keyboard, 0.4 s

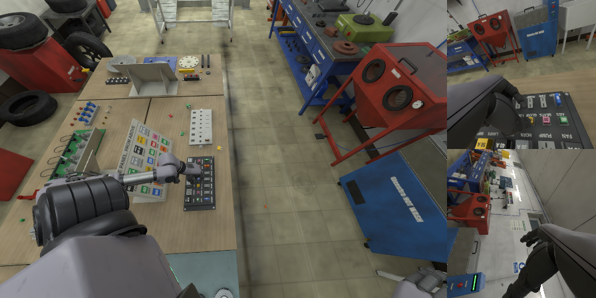R 507 493 -139, 95 30 -3, 19 -52 84, 96, tips 15 -12 123, 26 105 124, 5 106 125, -16 106 122, -40 102 103. L -149 810 244, 1 95 -31, -89 -13 -43, 7, tips 15 -31 124, 22 -62 125, 5 -43 73, -11 -40 66, -27 -37 59. Base. Camera 1763, 0 87 49, 100 0 0

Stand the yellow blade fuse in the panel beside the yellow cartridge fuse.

L> a1 x1 B 5 38 -1.7
